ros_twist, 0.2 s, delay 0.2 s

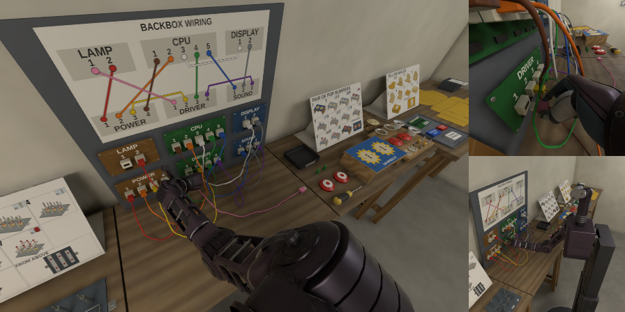R 588 -325 969, 66 -27 -70, -41 -91 -4, 6, tips 8 27 105, 14 53 106, 6 38 53, -8 36 47, -18 35 43. Base. Head -47 43. Camera 107 -63 1578, 49 -54 -68, -74 -68 0

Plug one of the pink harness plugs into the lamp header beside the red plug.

twist: {linear: {x: 0.000, y: 0.000, z: 0.000}, angular: {x: 0.00, y: 0.00, z: 0.00}}
gripper: {position: 0.000}
thumb: {thumb_x: 0.000, thumb_y: 0.000, thumb_z: 0.000}
index: {index_x: 0.000, index_y: 0.000, index_z: 0.000}
middle: {middle_x: 0.000, middle_y: 0.000, middle_z: 0.000}
ring: {ring_x: 0.000, ring_y: 0.000, ring_z: 0.000}
little: {little_x: 0.000, little_y: 0.000, little_z: 0.000}
cmd_vel: {linear: {x: 0.000, y: 0.000}, angular: {z: 0.00}}
head: {pan: 0.00, tilt: 0.00}
